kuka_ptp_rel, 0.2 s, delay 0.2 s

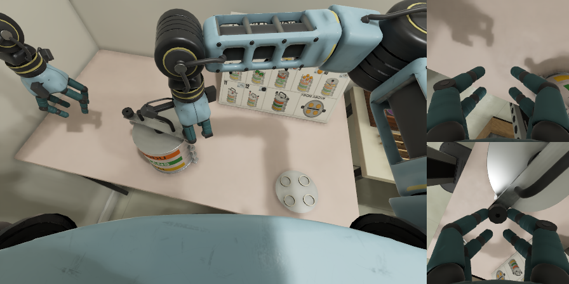R joints 95 11 -89 106 -84 91 -107, 345 47 194, 0 0 -100, 93 38 0, 23, tips 19 -20 131, 19 20 131, -19 16 130, -19 -16 130. L joints 104 79 -106 103 -88 87 -51, 441 401 161, 0 0 -100, 25 -97 0, 37, tips 19 26 131, 19 -26 131, -19 -27 131, -19 26 131. Torso joints 675. Base. Head 0 63. Camera 117 2 575, 45 0 -89, 0 -100 0

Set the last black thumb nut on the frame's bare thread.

R: PTP_REL {A1 1.72, A2 -0.85, A3 -1.19, A4 0.57, A5 1.07, A6 -1.53, A7 25.30}
R: GRIP(7.2)
R: SET_index({index_x 0.0, index_y 1.1, index_z 0.9})
R: SET_middle({middle_x 0.0, middle_y 1.1, middle_z 0.7})
R: SET_ring({ring_x 0.0, ring_y -1.0, ring_z 0.7})
L: PTP_REL {A1 0.02, A2 -0.03, A3 0.01, A4 -0.05, A5 0.03, A6 0.04, A7 -0.02}
L: GRIP(36.2)
